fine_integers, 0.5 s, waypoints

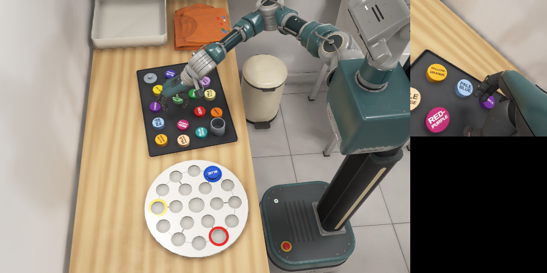R 557 -271 88, 0 0 -100, 100 -1 0, 49, tips 15 15 124, 24 79 125, 6 79 125, -10 41 65, -21 39 60. Base. Camera 532 599 1232, -5 -54 -84, -99 11 -1
55709,-27103,8840,22273,22128,-32,4919,1479,1461,12431,2365,7872,12503,614,7889,12488,-979,4059,6545,-2148,3935,5972,0,0,0

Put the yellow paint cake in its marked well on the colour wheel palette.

61790,-41286,6120,24353,19734,-102,5010,1476,1486,12430,2363,7891,12505,608,7826,12483,-982,4060,6496,-2140,3868,5885,-2,-4,0
